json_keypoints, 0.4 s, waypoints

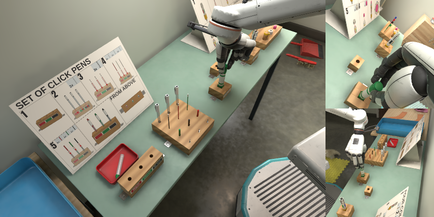R 545 240 149, 2 1 -100, 42 -91 0, 15, tips 22 47 177, 34 82 178, 9 84 177, -15 60 79, -31 59 72. Camera 55 743 733, 57 -26 -78, -47 -88 -5
{"arm": {"points": [543.0, 238.8, 268.9, 537.6, 256.0, 149.0, 552.3, 224.5, 148.8], "thumb": [21.7, 47.0, 176.6], "index": [34.4, 82.4, 178.2], "middle": [9.3, 83.9, 177.3], "ring": [-14.7, 60.5, 79.2], "little": [-31.0, 59.4, 72.3]}}

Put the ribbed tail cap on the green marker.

{"arm": {"points": [545.6, 238.9, 267.1, 549.5, 248.6, 147.1, 541.5, 230.0, 147.1], "thumb": [23.3, 56.9, 174.2], "index": [33.1, 77.3, 176.7], "middle": [9.1, 80.5, 175.9], "ring": [-15.1, 61.0, 78.6], "little": [-30.3, 59.3, 72.4]}}
